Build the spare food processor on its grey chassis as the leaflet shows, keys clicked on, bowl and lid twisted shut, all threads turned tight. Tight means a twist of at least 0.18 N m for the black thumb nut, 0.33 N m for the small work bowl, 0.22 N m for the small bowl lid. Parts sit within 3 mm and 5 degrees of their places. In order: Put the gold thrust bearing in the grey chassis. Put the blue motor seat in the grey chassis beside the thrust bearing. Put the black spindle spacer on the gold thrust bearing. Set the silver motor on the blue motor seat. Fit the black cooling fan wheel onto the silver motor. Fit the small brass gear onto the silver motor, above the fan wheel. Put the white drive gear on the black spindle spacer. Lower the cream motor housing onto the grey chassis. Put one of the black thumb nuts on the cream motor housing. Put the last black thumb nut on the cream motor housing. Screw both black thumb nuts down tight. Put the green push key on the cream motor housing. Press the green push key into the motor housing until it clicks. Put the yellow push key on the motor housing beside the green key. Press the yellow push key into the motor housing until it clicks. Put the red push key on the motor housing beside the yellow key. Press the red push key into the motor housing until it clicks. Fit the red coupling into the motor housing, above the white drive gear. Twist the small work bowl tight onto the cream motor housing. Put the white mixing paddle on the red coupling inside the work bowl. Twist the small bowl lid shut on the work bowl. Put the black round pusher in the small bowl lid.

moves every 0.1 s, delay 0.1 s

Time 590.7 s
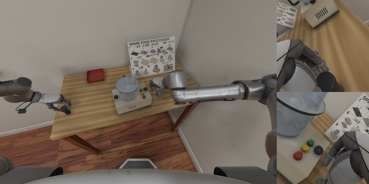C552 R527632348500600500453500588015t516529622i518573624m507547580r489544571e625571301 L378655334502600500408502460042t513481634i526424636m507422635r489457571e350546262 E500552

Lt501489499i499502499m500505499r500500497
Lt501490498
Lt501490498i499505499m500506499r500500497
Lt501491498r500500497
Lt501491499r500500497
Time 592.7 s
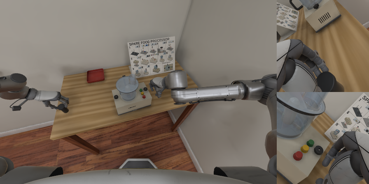C552 R527633348500600500453500588015t516529622i518573624m507547580r489544571e625571301 L378648334502600500408502460040t514479634i525424635m507423635r489453560e349542260 E500552

L505493500t500490499
L513482501t500490498i500503499
L524474504t500490498
L536470506t500490498e502486502
L544470507t500490499e503486505
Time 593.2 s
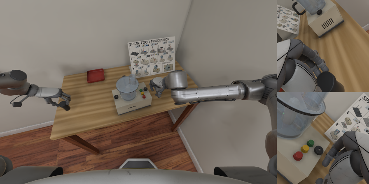C552 R528633348500600500453500588015t516529622i518573624m507547580r489544571e625571301 L387639336501600500408501460040t514479634i526423635m507423635r489453560e350537259 E500552

L546471508t500490499e504488509
L547472509501500500500t500490499e504493511
L546472509t500490499
L546472508t500490499
L547472507t500490498
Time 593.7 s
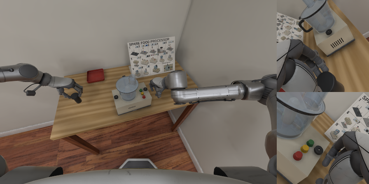C552 R527633348500600500453500588015t516529622i518573624m507547580r489544571e625571301 L412624341501600501408501460040t514479635i526423635m507423635r489453560e352532264 E500552

L547472508t500490498
L547472508500499500500t500490498
L547473508t500490499
L547472508t500490499e512498527
L547472508t500490499e514495529
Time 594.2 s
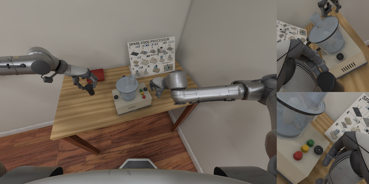C552 R527633348500600500453500588015t516529622i518573624m507547580r489544571e625571301 L437609346500600500409500459040t514479634i526423635m507423635r489453560e356531276 E500552

L546472508t500490498
L546472508t500490498
L546473508t500490498
L546473508501500500500t500490498
L546472508t500490498
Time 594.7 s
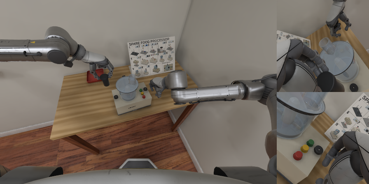C552 R527633348500600500453500588015t516529622i518573624m507547580r489544571e625571301 L461594350500600501409500459040t514479634i526423635m507423635r489453560e366529292 E500552

L547472508t500490498
L547474508t500490499e532491533
L547478508t500490499i500503500e534491532
L548484508t500490499e537495532
L539497507t500490498
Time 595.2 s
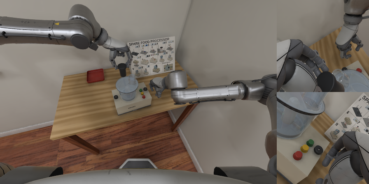C552 R527633348500600500453500588015t516529622i518573624m507547580r489544571e625571301 L487583355500600501409500459040t514479634i526423635m507423635r489453560e383525309 E500552

L524512504t500490498
L510517500t500490498
L501510499t500490498
Lt500490498
L499500498t500490498
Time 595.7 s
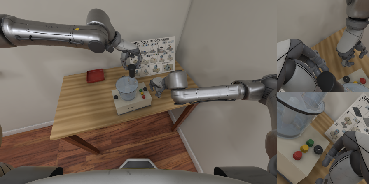C552 R527633348500600500453500588015t516529622i518573624m507547580r489544571e625571301 L494587357500600501409501459040t514479634i526423635m507423635r489453560e388528313 E500552

Lt500490498
Lt500490499
Lt500490499i499504499
L499499499t500490499
Lt500490498
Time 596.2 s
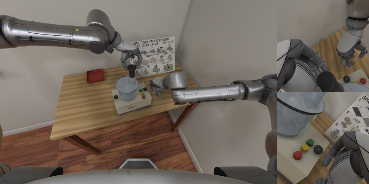C552 R527633348500600500453500588015t516529622i518573624m507547580r489544571e625571301 L493588357500600501409501459040t514479634i526424635m507423635r489453560e388529313 E500552

Lt500490498
Lt500490499
L499499498t500490499
Lt500490499
Lt500490498
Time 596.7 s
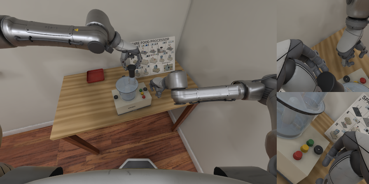C552 R527633348500600500453500588015t516529622i518573624m507547580r489544571e625571301 L493587356500600501409501459040t514479634i526424635m507423635r489453560e388528313 E500552

Lt500490498
Lt500490498
L499500499t500490499
L499501499t500490499
L499503500t500490499i500503500
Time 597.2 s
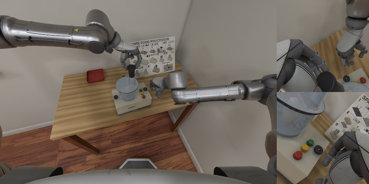C552 R527633348500600500453500588015t516529622i518573624m507547580r489544571e625571301 L493588357500600501409501459040t514479634i526424635m507423635r489453560e388529313 E500552

L499504500t500490498
L499505499t500490498
L500504498t500490498
L500504498t500490498
Lt500490498i499504499
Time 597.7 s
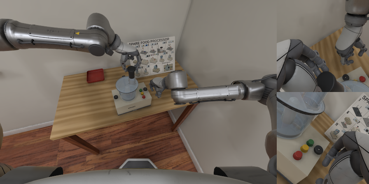C552 R527633348500600500453500588015t516529622i518573624m507547580r489544571e625571301 L493591357500600501409501459040t514479634i526423636m507423635r489453560e388531314 E500552

Lt500490498
Lt500490498
Lt500490498
L500501499t500490499
L500511499
L500521498
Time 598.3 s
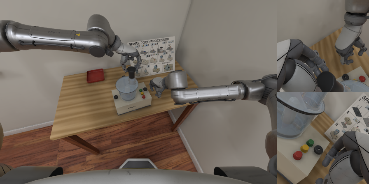C552 R527633348500600500453500588015t516529622i518573624m507547580r489544571e625571301 L493593357500600501409501459040t514479634i526423635m507423635r489453560e388532314 E500552

L499523498
L499519499
L500513499
L500508498
L500504498
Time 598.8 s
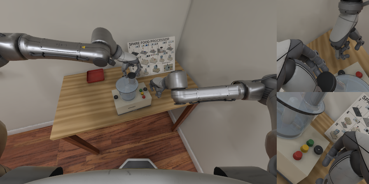C552 R527633348500600500453500588015t516529622i518573624m507547580r489544571e625571301 L493602357500600501409501459040t514479634i526423635m507423635r489453560e388539315 E500552

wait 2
Lt500495499i500502500m500503499
Lt500501500i500501500m500501500
Li500499500m500499500
hold
Lt500501500i500498500m500499500
Li500498500m500498500
Lt499505500i500495500m500494500
L500499499i500493500m500493500r500502505
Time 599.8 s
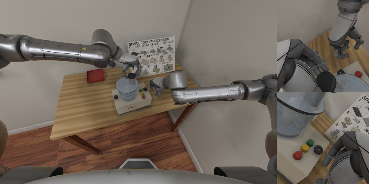C552 R527633348500600500453500588015t516529622i518573624m507547580r489544571e625571301 L493603357500600501409501459045t513482634i526421636m507420635r489453560e388539315 E500552

Lt500502500m500495500r500503507
Lr500503507
Lr500501506
hold
L500494499
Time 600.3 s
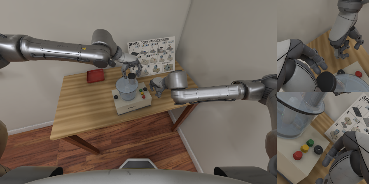C552 R527633348500600500453500588015t516529622i518573624m507547580r489544571e625571301 L493603357500600501409501459054t513484634i526415635m507414635r490457570e388539315 E500552

L500485499r500500501e502487500
L500480498
L500479498
L500484499
L500492499
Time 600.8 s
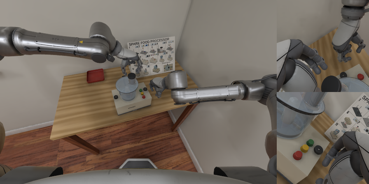C552 R527633348500600500453500588015t516529622i518573624m507547580r489544571e625571301 L493595357500600501409501459054t513484634i526415635m507414635r489457571e388532314 E500552

hold
hold
R500488499 L496495489
R500475499 L492489478
R499465498 L488484468
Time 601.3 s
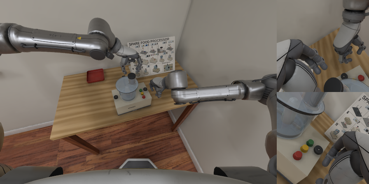C552 R527630348500600500453500588015t516529622i518573624m507547580r489544571e625568301 L492592354500600501409501459054t513484634i526415635m507414635r489457571e385531311 E500552

R499461497 L486482463
R499465498e501473505 L485481461
R500474499 L486483463
R500485500 L488486469
L492488477
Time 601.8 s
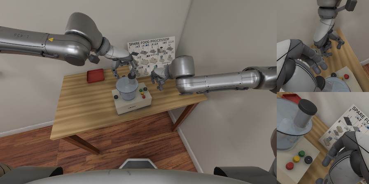C552 R527613348500600500453500588015t516529622i518573624m507547580r489544571e626557303 L485583336501600502409501459054t513484634i526415635m507414635r489457571e375525301 E500552

L496493487
hold
hold
hold
hold
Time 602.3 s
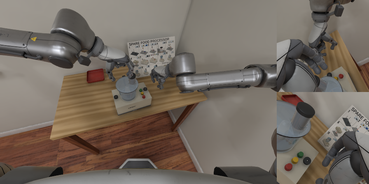C552 R527613348500600500453500588015t516529622i518573624m507547580r489544571e626556303 L483581331500600501409501459054t513484634i526415635m507414635r489457571e373523299 E500552

hold
hold
hold
R500499499
hold
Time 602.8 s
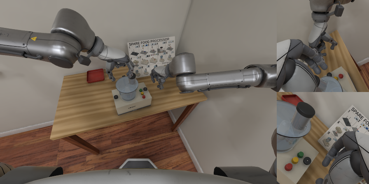C552 R527613348500600500453500588015t516529622i518573624m507547580r489544571e626557303 L483581331500600501409501459054t513484634i526415635m507414635r489457571e374523299 E500552

hold
hold
hold
hold
hold
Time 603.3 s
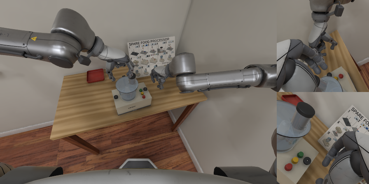C552 R527613348500600500453500588015t516529622i518573624m507547580r489544571e626556303 L483581331500600501409501459054t513484634i526415635m507414635r489457571e374523299 E500552

done
